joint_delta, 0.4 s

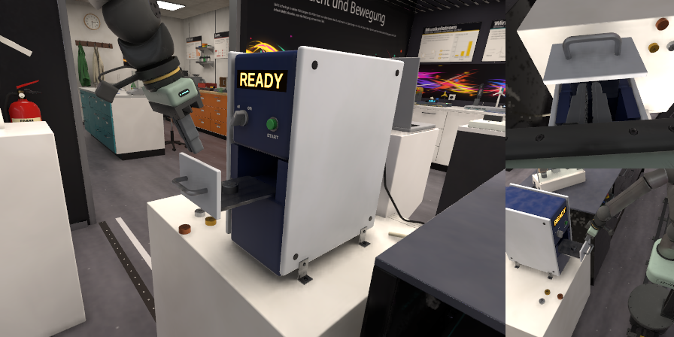R joints -23 13 5 117 -24 30 46, 510 196 326, 42 1 -91, -1 100 0, 6. Torso joints 493. Camera 270 -270 447, 60 74 -30, 78 -62 4

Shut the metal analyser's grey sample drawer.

R470515474556438438576494
